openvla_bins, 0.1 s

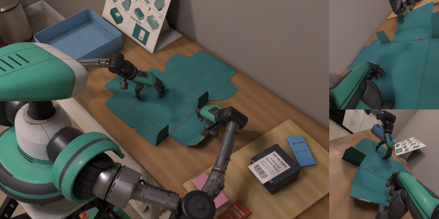R 153 66 1385, 0 55 83, -52 -71 47, 30, tips 15 16 107, 16 78 108, 6 44 74, -10 40 66, -22 39 60. L -62 -54 1555, 8 65 76, -99 15 -3, 70, tips 14 -3 124, 21 -87 126, 4 -88 125, -12 -90 122, -28 -92 108. Base. Camera 1157, -6 -65 -76

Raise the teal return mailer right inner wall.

127 127 128 128 128 128 73 128 128 128 128 128 128 128 128 128 128 128 128 128 128 128 128 128 128 128 128 128 181 128 128 128 128 128 128 128 128 128 128 128 128 128 128 128 128 128 128
